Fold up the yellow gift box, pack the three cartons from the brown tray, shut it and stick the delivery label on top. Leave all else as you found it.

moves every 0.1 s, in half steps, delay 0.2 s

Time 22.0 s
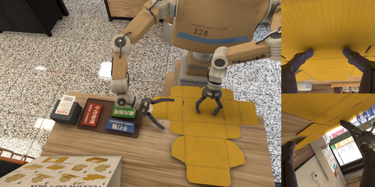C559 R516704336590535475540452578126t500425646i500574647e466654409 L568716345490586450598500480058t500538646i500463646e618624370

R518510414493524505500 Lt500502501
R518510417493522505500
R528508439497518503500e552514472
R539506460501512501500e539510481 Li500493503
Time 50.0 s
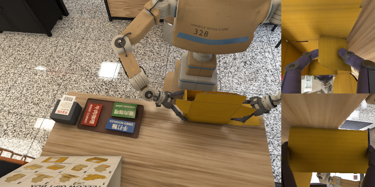C559 R541711354585552491510501599126t500422643i500581643e463654412 L595709341433574506490498401038t500531647i500476648e684631368

R501498501 L444500514t500500501i500500499
L447498511i500496501
L449498508t500503502
L468498506e468502490
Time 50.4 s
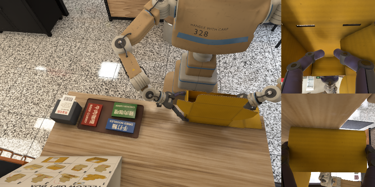C559 R542711353585552490511500599126t500422643i500580643e464655411 L582710347432573509487500401019t500520645i500484645e676633365

Lt500501500e486494498
hold
Lt500501500
L507498501
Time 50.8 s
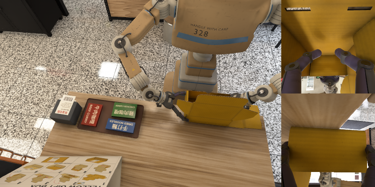C559 R542711353585552490512500599126t500422643i500580643e464655412 L576710348432573509487500401026t500522646i500479646e670633363

L537490498
L568480499
L582474501
L580472507
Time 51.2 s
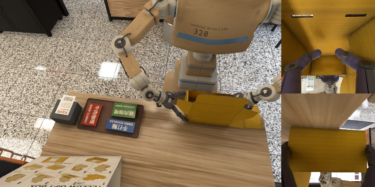C559 R542711353585552490511500599126t500422643i500580643e464655412 L581709347432573508487499401026t500522646i500479646e673632364

L574464523
L569458540
L561456558t500499499
L551462569
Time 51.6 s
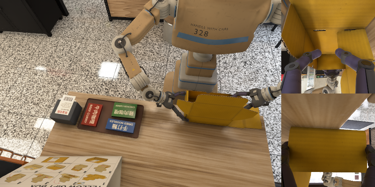C559 R542711353585552490511500599126t500422643i500580643e464655412 L598703350432573508487499401027t500522646i500479646e688629370

L542478576e553492545
L532500575e542502537
L524518570e531516528
L513532560e519522515
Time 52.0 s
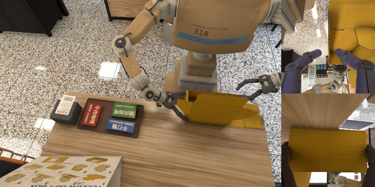C559 R542711353585552490511500599126t500422643i500580643e464654411 L608697364432573508488499401026t500521646i500479646e702626381

L496546534e494520489
L482554505e479530470
L479536473e473530468
L481512446e470512470
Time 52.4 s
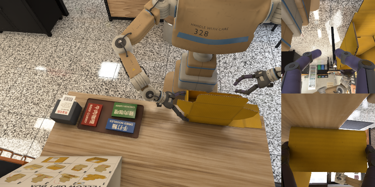C559 R542711353585552490511500599126t500422643i500580643e464655411 L609707373432573509487500401026t500521645i500479646e704632383

L482500433t500501501
L479498430
L469498435
L460500440
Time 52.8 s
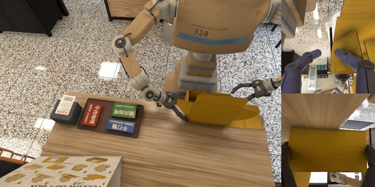C559 R542711352585552490512500599126t500422644i500580643e464655412 L605709360432573509487500401025t500520646i500479646e698633377

Rt500522503i500461501 L453500450
Rt500509499i500487499 L452500460t500501500
Rt500501498i500503498 L446500473
Rt500515495i500493494 L441498488i500502500
